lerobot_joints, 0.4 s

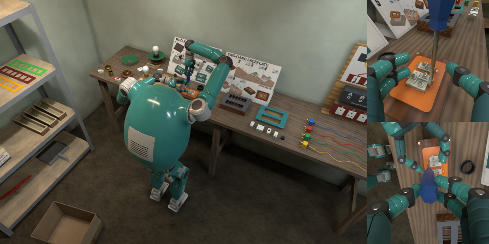R joints 126 33 -85 85 114 -84 78, 451 57 1045, 0 3 -100, 100 -2 0, 12, tips 0 -15 145, 12 17 146, -12 12 146. L joints 25 39 -12 120 80 -52 53, 456 72 914, 38 -87 -33, -92 -39 -1, 50, tips 0 34 145, 12 -33 147, -12 -33 147. Torso joints 450. Base. Camera -874 -666 2171, 59 34 -73, 50 -87 0
{"right_j1.pos": 126.5, "right_j2.pos": 33.0, "right_j3.pos": -85.3, "right_j4.pos": 84.8, "right_j5.pos": 113.7, "right_j6.pos": -83.8, "right_j7.pos": 78.1, "right_grip.pos": 10, "right_thumb_x.pos": 0.0, "right_thumb_y.pos": -15.1, "right_thumb_z.pos": 144.7, "right_index_x.pos": 11.5, "right_index_y.pos": 16.7, "right_index_z.pos": 146.3, "right_middle_x.pos": -11.5, "right_middle_y.pos": 11.9, "right_middle_z.pos": 146.2, "left_j1.pos": 25.4, "left_j2.pos": 38.6, "left_j3.pos": -11.9, "left_j4.pos": 119.6, "left_j5.pos": 80.3, "left_j6.pos": -51.7, "left_j7.pos": 53.3, "left_grip.pos": 39, "left_thumb_x.pos": 0.0, "left_thumb_y.pos": 33.9, "left_thumb_z.pos": 145.4, "left_index_x.pos": 11.5, "left_index_y.pos": -33.0, "left_index_z.pos": 146.5, "left_middle_x.pos": -11.5, "left_middle_y.pos": -32.6, "left_middle_z.pos": 146.5, "t1.pos": 449.8, "forward.pos": 0.0, "left.pos": 0.0, "turn_left.pos": 0.0}

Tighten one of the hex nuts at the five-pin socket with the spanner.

{"right_j1.pos": 122.7, "right_j2.pos": 31.9, "right_j3.pos": -79.8, "right_j4.pos": 83.2, "right_j5.pos": 109.8, "right_j6.pos": -88.6, "right_j7.pos": 27.3, "right_grip.pos": 0, "right_thumb_x.pos": 0.0, "right_thumb_y.pos": 1.9, "right_thumb_z.pos": 136.7, "right_index_x.pos": 11.5, "right_index_y.pos": 0.0, "right_index_z.pos": 139.4, "right_middle_x.pos": -11.5, "right_middle_y.pos": -1.2, "right_middle_z.pos": 140.3, "left_j1.pos": 25.4, "left_j2.pos": 38.5, "left_j3.pos": -11.9, "left_j4.pos": 119.6, "left_j5.pos": 80.3, "left_j6.pos": -51.7, "left_j7.pos": 53.2, "left_grip.pos": 40, "left_thumb_x.pos": 0.0, "left_thumb_y.pos": 34.5, "left_thumb_z.pos": 145.3, "left_index_x.pos": 11.5, "left_index_y.pos": -33.4, "left_index_z.pos": 146.4, "left_middle_x.pos": -11.5, "left_middle_y.pos": -33.0, "left_middle_z.pos": 146.5, "t1.pos": 450.0, "forward.pos": -0.1, "left.pos": -0.2, "turn_left.pos": 0.0}
